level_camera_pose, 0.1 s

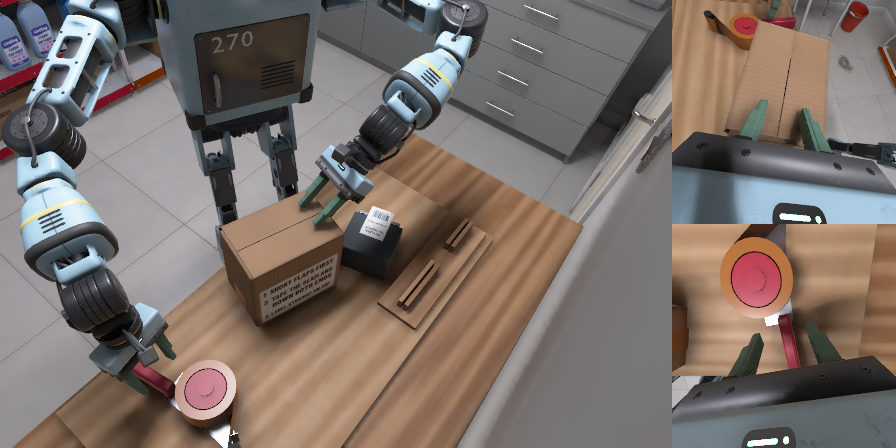R -252 832 313, 23 97 -13, -47 -1 -88, 61. L 9 719 599, -60 68 -41, -56 0 83, 45. Base. Camera 938, 6 78 62, 100 -8 0
R437708328523597487453499412061 L502680400440568459444500583045 B500500500

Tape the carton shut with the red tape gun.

R437715327523597488454499411055 L503683400441570460444500583045
